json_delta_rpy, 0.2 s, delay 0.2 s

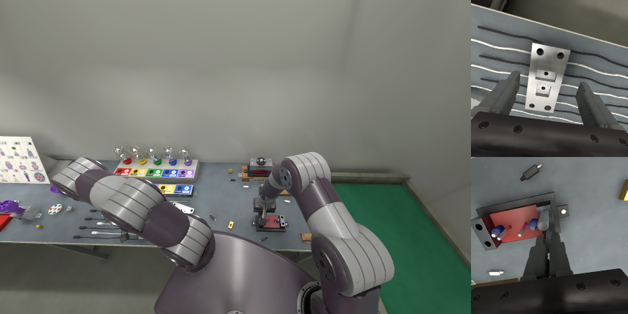R 337 30 94, 0 0 -100, -35 94 0, 9. L 61 550 61, 0 0 -100, -42 91 0, 84. Base. Camera 12 34 869, 60 25 -76, 39 -92 0

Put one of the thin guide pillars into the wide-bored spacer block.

{"right": {"position": {"x": 0.3, "y": -0.2, "z": -0.6}, "rotation": {"roll": -0.1, "pitch": 0.0, "yaw": 0.0}, "grip": 0.37}}
